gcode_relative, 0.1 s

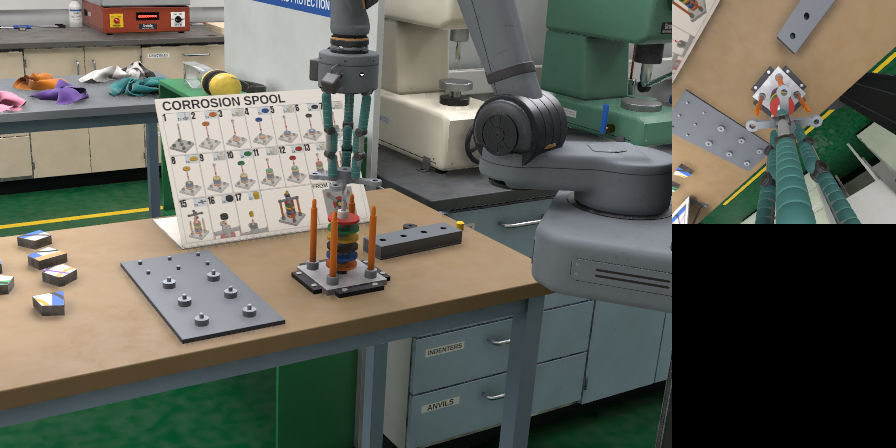R 519 -66 1005, 0 1 -100, -70 -72 0, 29. Camera -2 1298 1401, 34 -88 -32, -93 -37 3

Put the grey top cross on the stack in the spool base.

G91 G1 X-0.1 Y0.0 Z-4.8 A0.0 B0.0 C0.0 S23.3
